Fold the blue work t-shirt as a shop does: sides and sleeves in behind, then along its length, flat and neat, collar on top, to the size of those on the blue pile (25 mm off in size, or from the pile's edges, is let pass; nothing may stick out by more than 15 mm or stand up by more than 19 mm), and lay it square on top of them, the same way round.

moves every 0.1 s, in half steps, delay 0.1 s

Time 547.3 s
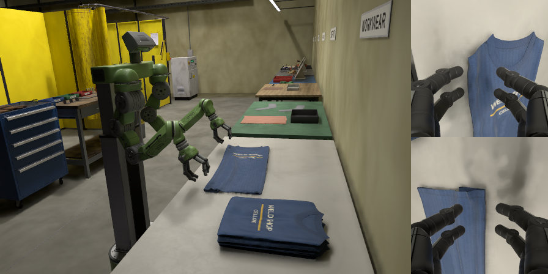C517 R487647586546588488415548523047t518469647i518532646m482532646r482469646e405633631 L525647728546588488585452477047t519531647i518468646m482469646r482531646e432634729

R508470498504500509500 L510470498503500512500
R506472499504500509500 L508470498502500510500
R506474499502500510500 L506474499502500508500
R506476499502500508500 L504478499504500507500
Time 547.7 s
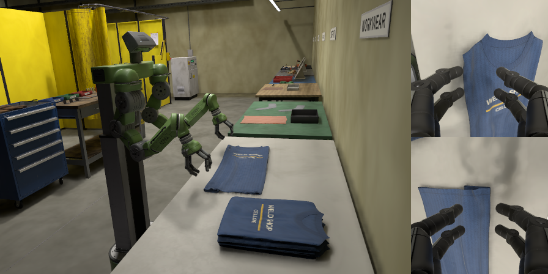C517 R489642585539591490412541524047t518469647i518532646m482532646r482469646e412628627 L528641727539591489588460476047t519531647i518468646m482469646r482531646e440628729

R504480499501500506500 L504480499501500506500
R502484500501500506500 L502484500501500506500
R502488500 L500488500
R500490500500500502500 L500492500500500502500
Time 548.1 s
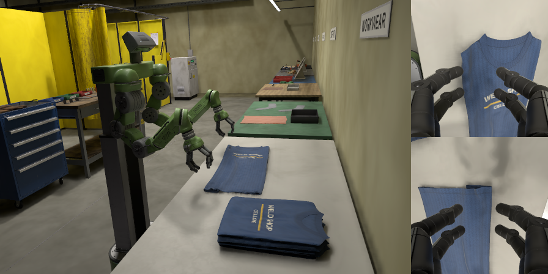C517 R490638585534593491410535524047t518469647i518532646m482532646r482469646e416623624 L529637727534593491590464476047t519531647i518468646m482469646r482531646e444623729

R498494500500500502500 L500494500
R498498500
hold
hold
